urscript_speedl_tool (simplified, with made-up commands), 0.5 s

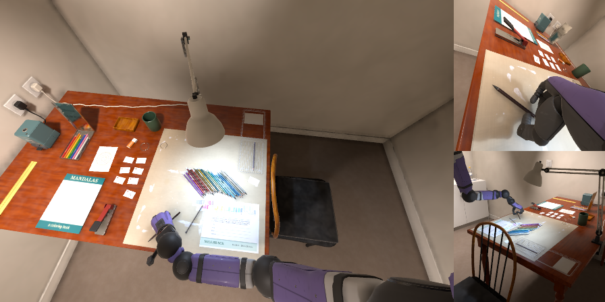R -275 829 56, 0 100 -1, -71 0 71, 8, tips 18 29 104, 18 67 105, 7 36 86, -8 32 78, -18 32 70. Base. Camera 841, 0 89 46, 100 0 0

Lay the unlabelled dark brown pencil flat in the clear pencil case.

speedl(in_tool([-0.001, 0.001, 0.024, -0.01, -0.01, 0.00]), a=5)
rq_move(233)
set_thumb([0.000, 0.000, 0.000])
set_index([0.000, 0.000, 0.000])
set_middle([0.000, 0.000, 0.000])
set_ring([0.000, 0.000, 0.000])
set_little([0.000, 0.000, 0.000])
set_base([0.000, 0.000, 0.000])
